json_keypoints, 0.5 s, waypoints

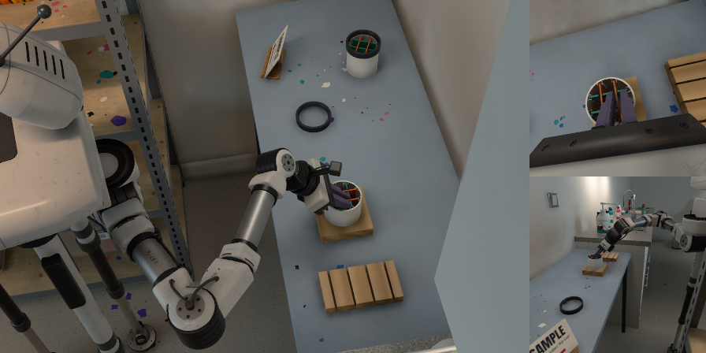R 720 -108 914, 65 -12 -75, -18 -98 0, 12. Base. Camera 335 -946 2300, 14 57 -81, 95 -32 -6
{"arm": {"points": [641.8, -93.6, 1004.4, 722.4, -92.3, 914.2, 716.9, -123.3, 914.3]}, "base": [0.0, 0.0, 0.000]}

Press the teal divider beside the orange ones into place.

{"arm": {"points": [643.1, -72.9, 1036.5, 723.9, -65.4, 946.7, 720.7, -96.8, 946.7]}, "base": [0.2, 0.0, 0.000]}
